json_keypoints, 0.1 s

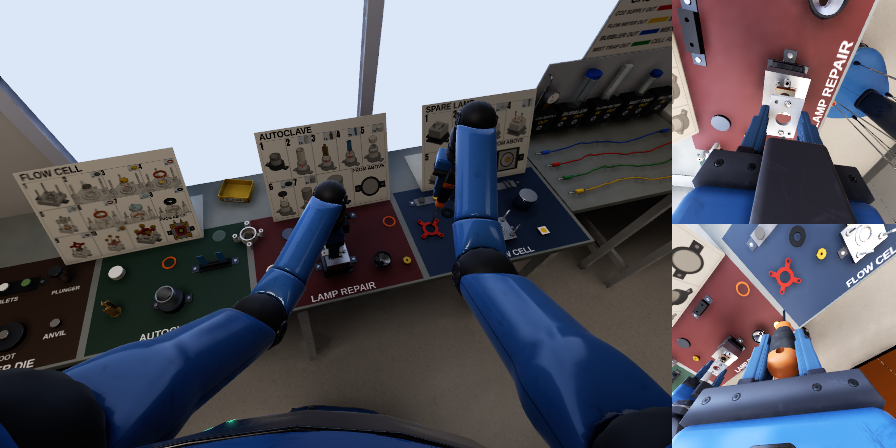R 661 -247 271, 0 0 -100, -24 -97 0, 32. L 576 42 116, 0 0 -100, -96 -29 0, 42. Base. Camera 103 3 910, 57 3 -82, 6 -100 0
{"right": {"points": [661.4, -247.6, 390.9, 667.4, -222.0, 271.0, 655.1, -272.3, 270.8]}, "left": {"points": [575.2, 42.6, 235.5, 546.1, 33.4, 115.5, 605.1, 51.1, 115.6]}, "base": [0.0, 0.0, 0.000]}

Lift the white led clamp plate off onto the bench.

{"right": {"points": [661.0, -246.9, 391.7, 663.3, -236.7, 271.7, 658.5, -256.4, 271.7]}, "left": {"points": [555.8, 80.3, 241.3, 528.2, 71.8, 121.3, 583.4, 88.4, 121.3]}, "base": [0.0, 0.1, 0.000]}
